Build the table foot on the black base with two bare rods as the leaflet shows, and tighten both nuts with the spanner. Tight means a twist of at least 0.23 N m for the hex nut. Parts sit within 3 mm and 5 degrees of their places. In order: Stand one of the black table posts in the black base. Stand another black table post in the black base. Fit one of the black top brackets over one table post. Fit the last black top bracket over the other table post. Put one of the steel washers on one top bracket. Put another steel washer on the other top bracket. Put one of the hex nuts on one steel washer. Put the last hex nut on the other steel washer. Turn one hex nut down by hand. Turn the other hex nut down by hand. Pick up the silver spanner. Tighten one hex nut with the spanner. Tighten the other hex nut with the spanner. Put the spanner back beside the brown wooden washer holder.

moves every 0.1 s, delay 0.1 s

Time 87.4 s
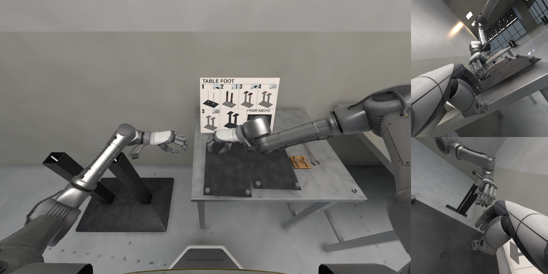C548 R510641360476597504405475518033t515526634i525575636m507575635r489576631e610550320 L467641361557582508419557489032t515473634i525425635m507425636r489424632e387617276 E500548

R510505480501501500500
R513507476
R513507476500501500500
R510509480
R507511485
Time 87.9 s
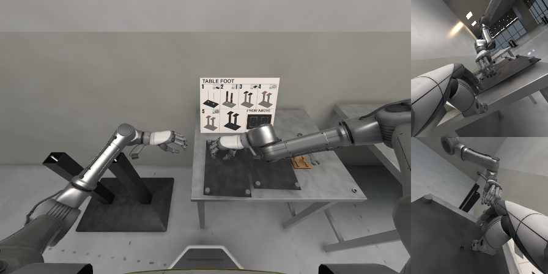C548 R515644351476597505405475519033t515526634i525575636m507575635r489576631e618555313 L467641361557582508419557489032t515473634i525425635m507425636r489424632e387617276 E500548

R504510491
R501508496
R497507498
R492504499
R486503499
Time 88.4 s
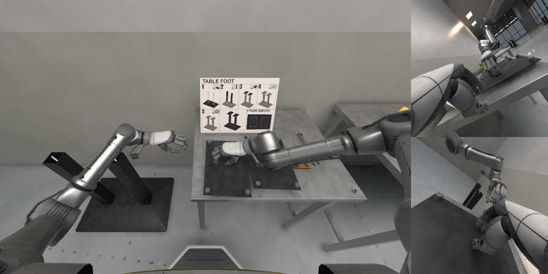C548 R517648348476597505405476519030t515529634i525575636m507575635r489576631e620560311 L467641361557582508419557489032t515473634i525425635m507425636r489424632e387617276 E500548

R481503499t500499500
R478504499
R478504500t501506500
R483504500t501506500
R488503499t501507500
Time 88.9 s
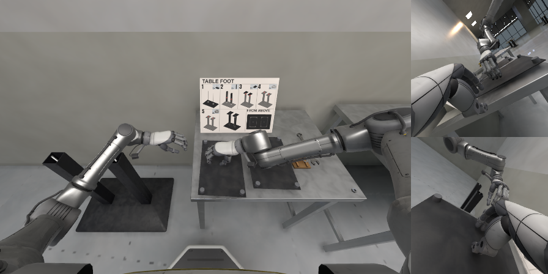C548 R508648348477597505405477519037t514522634i525575636m507575635r489576631e614562315 L467641361557582508419557489032t515473634i525425635m507425636r489424632e387617277 E500548

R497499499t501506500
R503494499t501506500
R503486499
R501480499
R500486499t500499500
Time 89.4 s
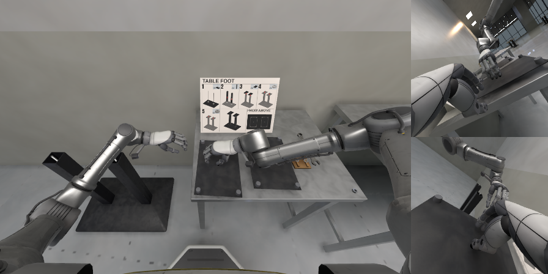C548 R507645347476597505405476519030t515529634i525575636m507575635r489576631e615560315 L467641361557582508419557489032t515473634i525425635m507425636r489424632e387617276 E500548

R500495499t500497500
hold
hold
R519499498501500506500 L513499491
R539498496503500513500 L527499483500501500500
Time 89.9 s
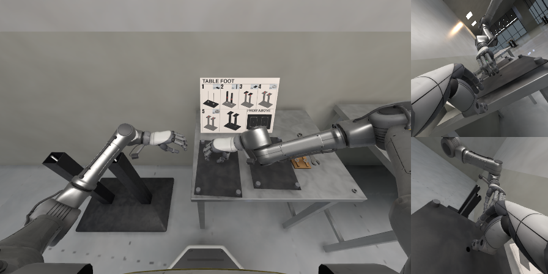C548 R507642348476597505405476519032t515527634i525575636m507575635r489576631e615558315 L467641361557582508419557489032t515473634i525425635m507425636r489424632e387617276 E500548

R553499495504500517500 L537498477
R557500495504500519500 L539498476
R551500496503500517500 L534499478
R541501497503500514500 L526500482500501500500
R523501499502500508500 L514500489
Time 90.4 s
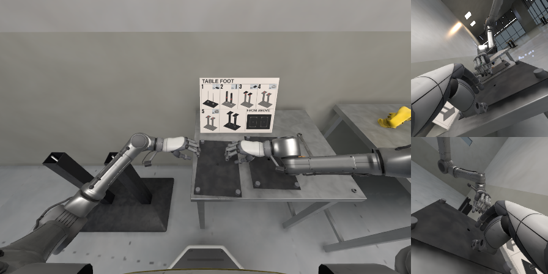C548 R530641346450586510416449517032t515527634i525575636m507575635r489576631e634566293 L484641351557582507418557490032t515473634i525425635m507425636r489424632e391622273 E500548

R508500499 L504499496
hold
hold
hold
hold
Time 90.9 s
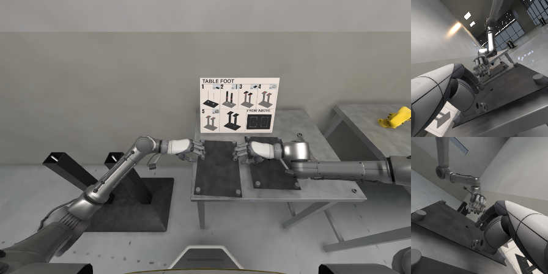C548 R536641346444582511420443516032t515527634i525575636m507575635r489576631e637567288 L489641348557582507418557491032t515473634i525425635m507425636r489424632e393623272 E500548

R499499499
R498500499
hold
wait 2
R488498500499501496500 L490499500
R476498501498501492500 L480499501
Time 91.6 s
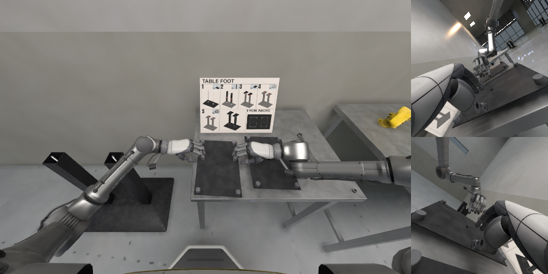C548 R536641346444582511420443516032t515527634i525575636m507575635r489576631e637567288 L489641348557582506418557491032t515473634i525425635m507425636r489424632e393623272 E500548

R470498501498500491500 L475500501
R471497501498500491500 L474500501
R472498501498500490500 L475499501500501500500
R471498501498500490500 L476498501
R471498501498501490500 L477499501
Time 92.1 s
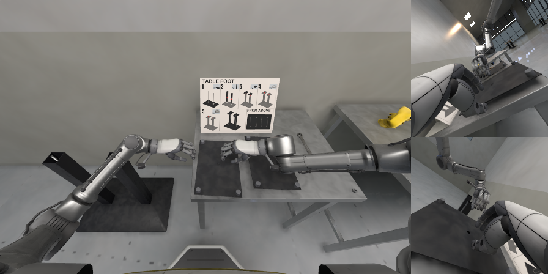C548 R523641347458590508412457518032t515527634i525575636m507575635r489576631e630565299 L477641349557582506418557491032t515473634i525425635m507425636r489424632e387620270 E500548

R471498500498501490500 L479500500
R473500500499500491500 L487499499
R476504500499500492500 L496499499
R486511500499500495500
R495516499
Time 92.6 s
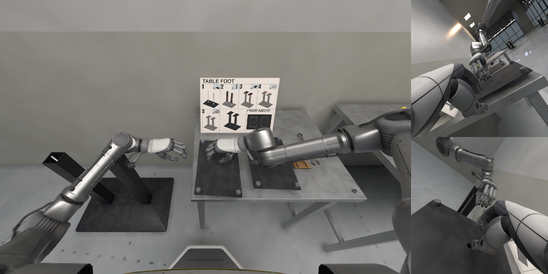C548 R509642347474597506406474520032t515527634i525575636m507575635r489576631e618559313 L468641349557582506418557491032t515473634i525425635m507425636r489424632e384618268 E500548

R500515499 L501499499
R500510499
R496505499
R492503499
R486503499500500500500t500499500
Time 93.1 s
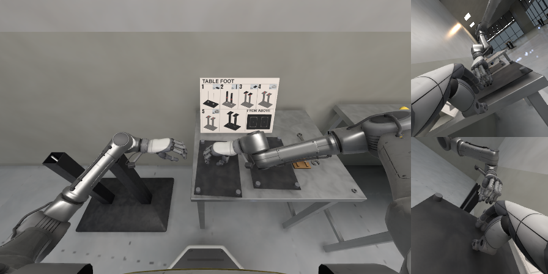C548 R507648348476597505405475520032t515527634i525575636m507575635r489576631e614564314 L468641349557582506418557491032t515473634i525425635m507425636r489424632e383618268 E500548

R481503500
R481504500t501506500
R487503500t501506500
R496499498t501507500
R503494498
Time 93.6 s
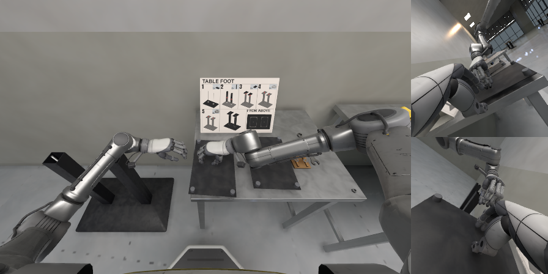C548 R500648348477597505405477520035t514523634i525575636m507575635r489576631e609565318 L468641350557582506418557491032t515473634i525425635m507425636r489424632e383618268 E500548

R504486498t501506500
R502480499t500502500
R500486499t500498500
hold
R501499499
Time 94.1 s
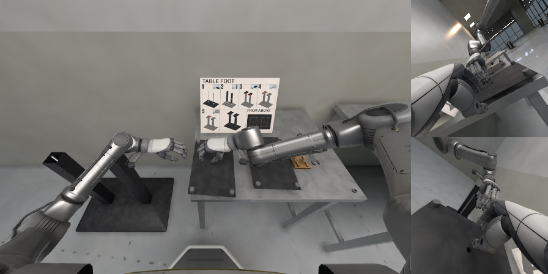C548 R501642348476597505405476520030t515529634i525575636m507575635r489576631e611560317 L468641349557582506418557491032t515473634i525425635m507425636r489424632e383618268 E500548

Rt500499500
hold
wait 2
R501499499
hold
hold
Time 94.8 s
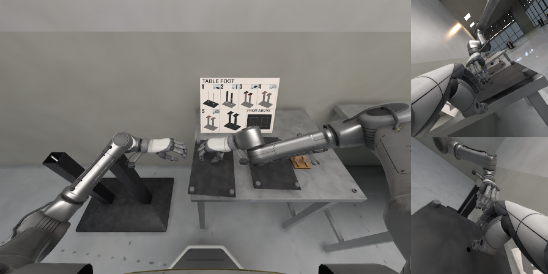C548 R501642348476597505405475520032t515527634i525575636m507575635r489576631e612560317 L468641349557582506418557491032t515473634i525425636m507425636r489424632e383618268 E500548

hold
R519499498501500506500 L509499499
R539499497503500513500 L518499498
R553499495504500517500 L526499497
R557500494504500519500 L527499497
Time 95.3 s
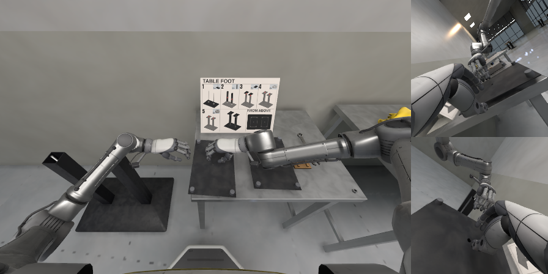C548 R511641347465593508409464520032t515527634i525575636m507575635r489576631e621564309 L473641349557582506418557491032t515473634i525425635m507425636r489424632e385619269 E500548

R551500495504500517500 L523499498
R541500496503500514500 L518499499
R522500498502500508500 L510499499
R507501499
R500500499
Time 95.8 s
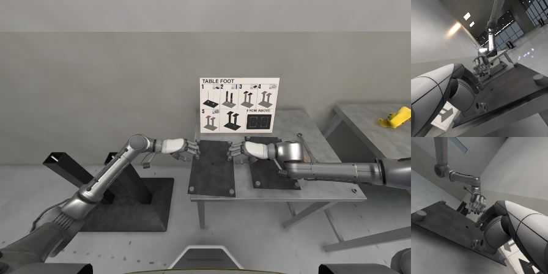C548 R530641346444582512420443517032t515527634i525575636m507575635r489576631e635572288 L483641349557582506418557491032t515473634i525425635m507425636r489424632e390622272 E500548

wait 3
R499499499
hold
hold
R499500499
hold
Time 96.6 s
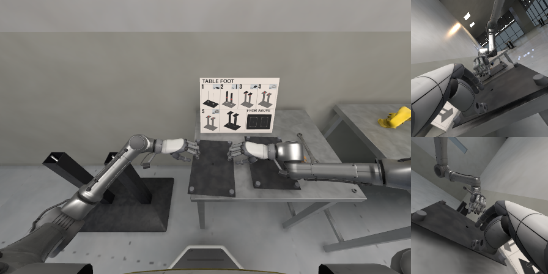C548 R530641346444582512420443517032t515527634i525575636m507575635r489576631e636572288 L483641349557582506418557491032t515473634i525425635m507425636r489424632e390622271 E500548

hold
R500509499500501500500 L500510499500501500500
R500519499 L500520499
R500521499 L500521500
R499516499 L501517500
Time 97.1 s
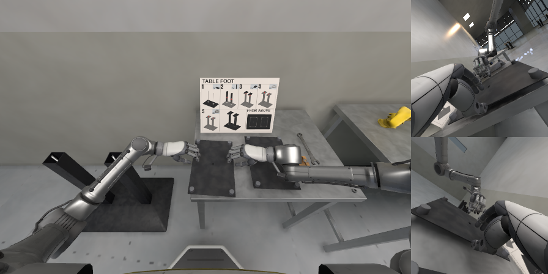C548 R530646346444582512420443518032t515527634i525575636m507575635r489576631e635575288 L483646349557582505418557492032t515473634i525425636m507425636r489424632e391623271 E500548

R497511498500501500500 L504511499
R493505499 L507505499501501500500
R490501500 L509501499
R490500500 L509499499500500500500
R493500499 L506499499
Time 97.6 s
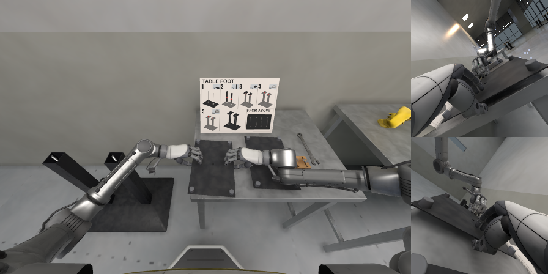C548 R527651346444582513420442518032t515527634i525575636m507575635r489576631e632580288 L486651349557582505418557493035t514476635i525425636m507425636r489424632e394624271 E500548

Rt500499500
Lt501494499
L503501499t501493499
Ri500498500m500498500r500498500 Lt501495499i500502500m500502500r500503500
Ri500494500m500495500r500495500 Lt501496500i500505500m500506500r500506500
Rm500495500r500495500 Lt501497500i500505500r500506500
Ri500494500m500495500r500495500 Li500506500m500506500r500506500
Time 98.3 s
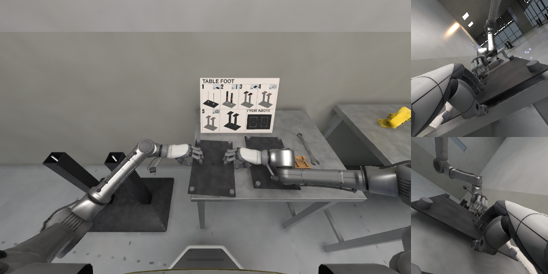C548 R526651346444582513420443518030t515526634i525573636m507573635r489573631e632581289 L486651349556583505418556492035t514478635i525427636m506427636r489427632e395624272 E500548

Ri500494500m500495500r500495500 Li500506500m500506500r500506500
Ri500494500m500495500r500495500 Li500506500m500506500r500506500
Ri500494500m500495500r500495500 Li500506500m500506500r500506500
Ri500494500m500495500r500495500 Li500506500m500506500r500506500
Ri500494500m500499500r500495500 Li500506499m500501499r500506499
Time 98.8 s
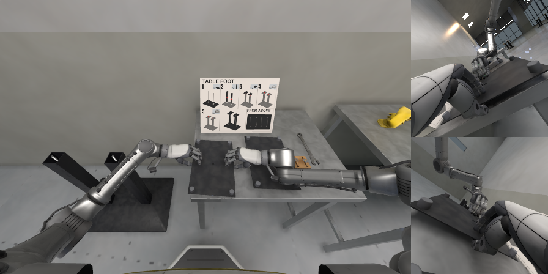C548 R526651346444582513420443518022t515526634i525563636m506565636r489565631e632581289 L487650349556583505418556492027t514479635i525436636m506436636r489437632e395624272 E500548

Rt501506499i499498499m500498499r500494500 Lt501496499i500506500m500500499r500506499
R500501499t501514497i499495497m500497498 Lt501490499i499502500m500503499
Rt502521495i498491496m500495498 Lt502485498i499504498m500504499
Rt502520495i498490496 Lt502485498
Rt502519495m500494498r500497499 Lt502486498
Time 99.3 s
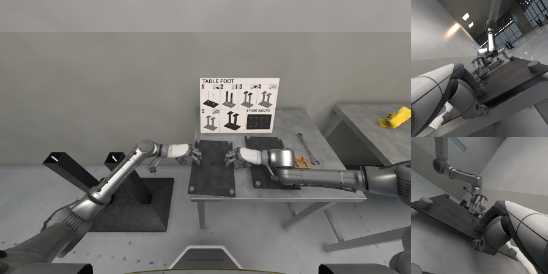C548 R526651346444582513421442518019t515527634i525562636m507564635r489558632e632581289 L487650349557582505418557492023t514479635i525441636m507438635r489445631e395624272 E500548

Rt502519495 Lt502486498i499503499
Rt501519495 L503502498t502486498
Rt501519495 Lt502486498
Rt501519495 Lt502486498
Rt501519495 Lt502486498
Rt501519495 Lt502486498
Rt501519495 Lt502486498
Rt501519495m499495498 Lt502486498
Rt501519495 Lt502486498
Rt501519495i499492497 Lt502486498
Rt501519495 Lt502486498
Rt501519495 Lt502486498
Rt501519495 Lt502486498
Rt501519495 Lt502486498
Rt501519495 Lt502486498
Rt501519495 Lt502486498
Rt501519495 Lt502486498
Rt501519495 Lt502486498
Rt500519495 Lt502486498
Rt500519495m500496499 Lt502486498
Rt500519495 Lt502486498
Rt500519495 Lt502486498
Rt500519495 Lt502486498
Rt500519494 Lt502486498
Rt500519494 Lt502486498
Rt500519495 Lt502486498
Rt500519495 Lt502486498
Rt500519495 Lt502486498
Rt500519495 Lt502486498
Rt500519495 Lt502486498
Rt500519495i500493497 Lt502486498
Rt500519495 Lt502486498
Rt499519495 Lt502486498
Rt499519495 Lt502486498
Rt499519495i499494498 Lt502486498
Rt499519495 Lt502486498
Rt499519495 Lt502486498
Rt499519495 Lt502486498
Rt499519495 Lt502486498
Rt499519495r500497499 Lt502486498
Rt499519495 Lt502486498
Rt499519495 Lt502486498
R499498500t499519495 L502500498t502486498
